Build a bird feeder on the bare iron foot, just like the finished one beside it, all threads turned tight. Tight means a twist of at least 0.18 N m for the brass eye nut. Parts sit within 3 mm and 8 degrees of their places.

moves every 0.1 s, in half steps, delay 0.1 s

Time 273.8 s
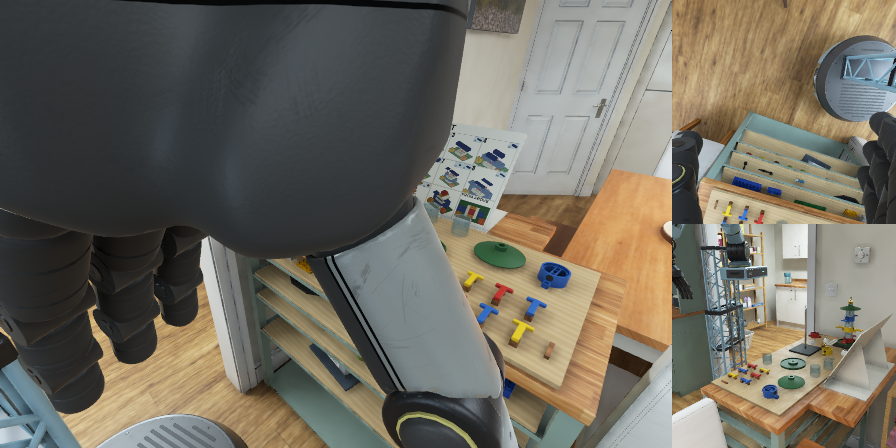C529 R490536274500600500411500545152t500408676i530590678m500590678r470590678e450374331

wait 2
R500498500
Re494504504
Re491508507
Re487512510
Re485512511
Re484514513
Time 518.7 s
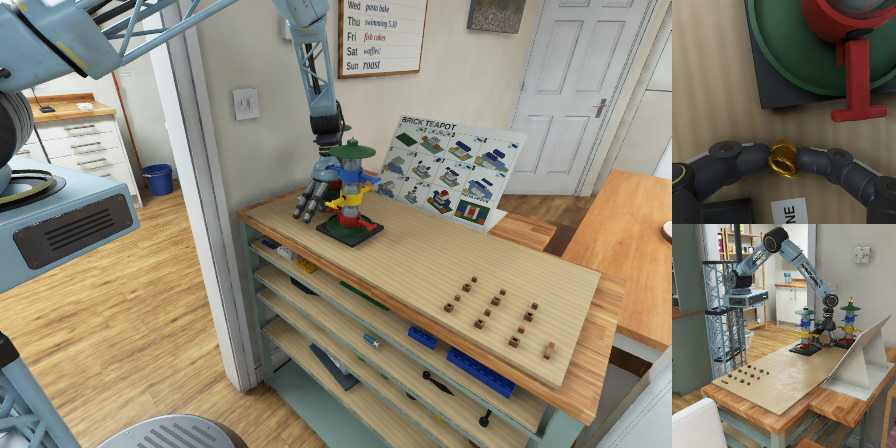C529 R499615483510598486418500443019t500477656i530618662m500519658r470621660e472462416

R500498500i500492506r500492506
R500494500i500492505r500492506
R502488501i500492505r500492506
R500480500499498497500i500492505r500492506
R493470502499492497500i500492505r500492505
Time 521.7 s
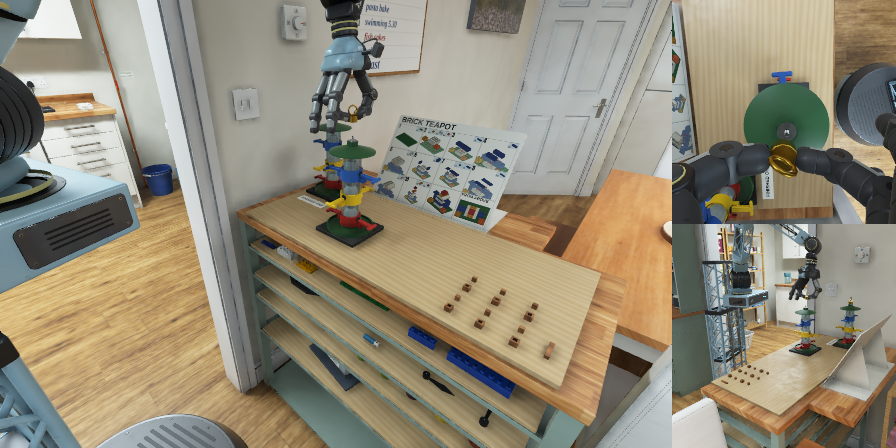C529 R509540455511598487424500435019t500477657i530595676m500519659r470595676e447418377

hold
hold
R499506497
R500514496
R501526492499500497500
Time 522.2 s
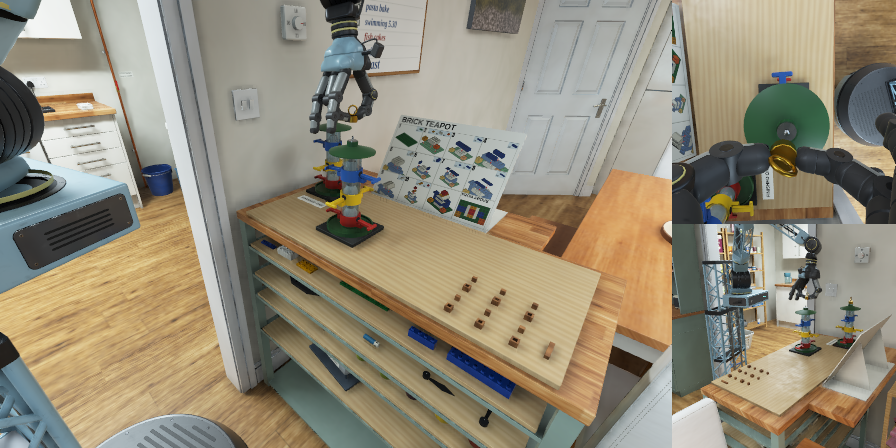C529 R509541454511598487424500435019t500477657i530595676m500519659r470595676e447418377

R502532490500500496500
R501530492
R500524496
R501518498501500498500
R500514500
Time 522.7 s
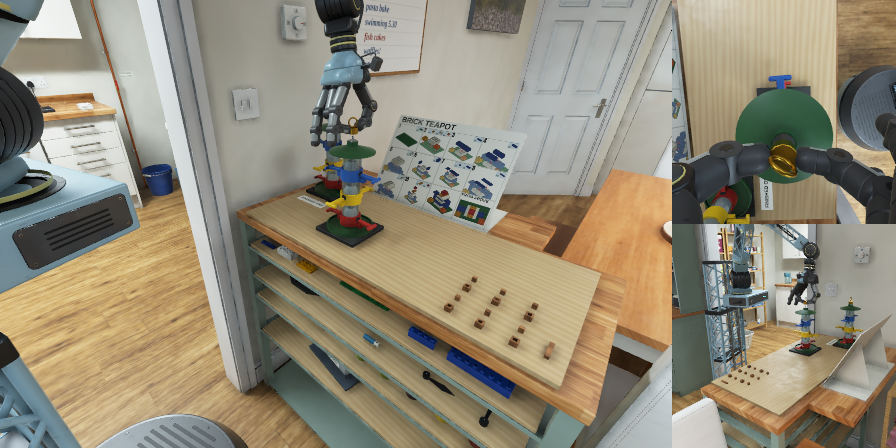C529 R510548453513598487424501435019t500477657i530595676m500519659r470595676e448419378

R500510500
R500510500
R500508500
Rt500515492m500477488
hold
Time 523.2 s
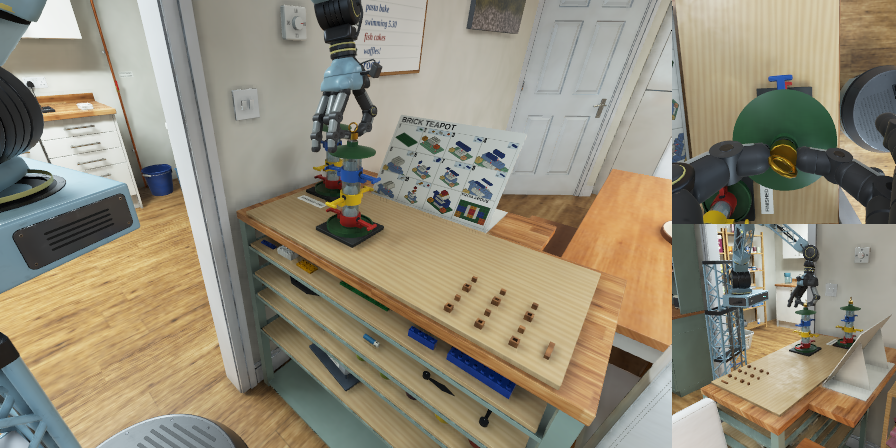C529 R510550453514598487424502435019t500477657i530595676m500519659r470595676e449420379

hold
R497504501500540500500
R497504501500580500500
R499506502500602500500
R499504502500606500500
R499504502500610500500
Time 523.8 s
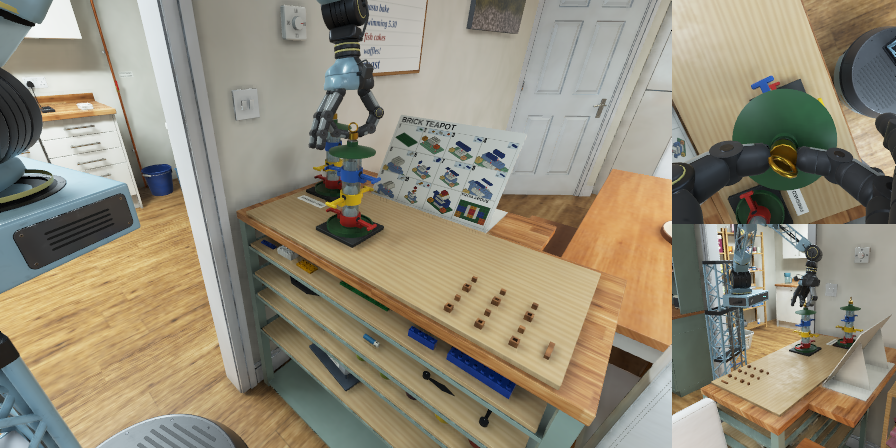C529 R510550453505598482401502483019t500477656i530595676m500519659r470595676e449422385

R499504502500612500500
R499504502500614500500
R499504502500614500500e506508511
R499504502500614500500
R499504502500614500500
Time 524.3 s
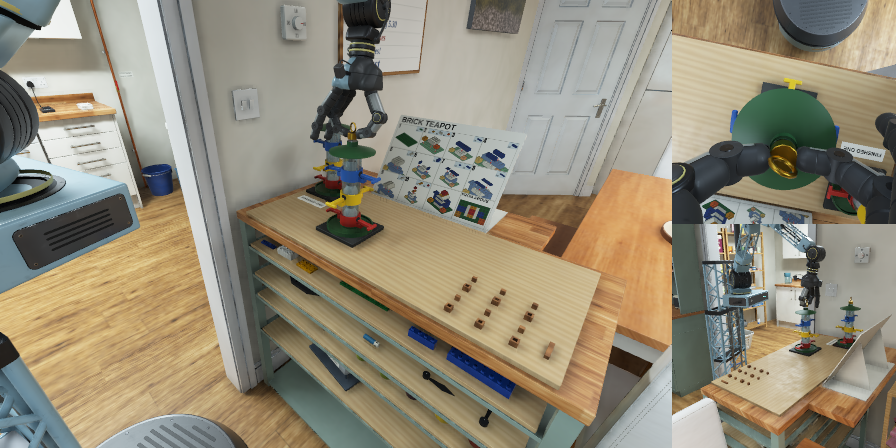C529 R510550453487598486432502574019t500477656i530595676m500519659r470595676e450424389

R499504502500614500500
R499504502500612500500
R499504502500612500500
R499504502500614500500
R500504500502612501500
